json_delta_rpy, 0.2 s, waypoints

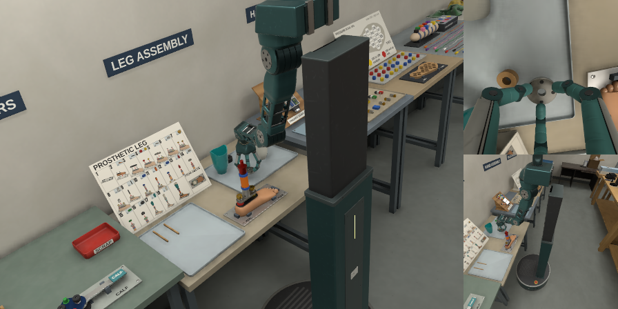R 480 -172 56, 0 0 -100, -73 68 0, 39, tips 0 -25 150, 26 15 151, -24 14 151. Base. Camera -763 989 1119, 66 -57 -50, -70 -70 -14

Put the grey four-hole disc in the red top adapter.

{"arm": {"position": {"x": 0.2, "y": 28.3, "z": 40.0}, "rotation": {"roll": 0.0, "pitch": -0.1, "yaw": -3.5}, "grip": 0.16, "thumb": {"thumb_x": 0.0, "thumb_y": 17.3, "thumb_z": -8.1}, "index": {"index_x": -25.0, "index_y": -14.2, "index_z": -13.0}, "middle": {"middle_x": 24.1, "middle_y": -13.8, "middle_z": -12.9}}, "base": {"forward": -0.2, "left": 0.0, "turn_left": 0.0}}
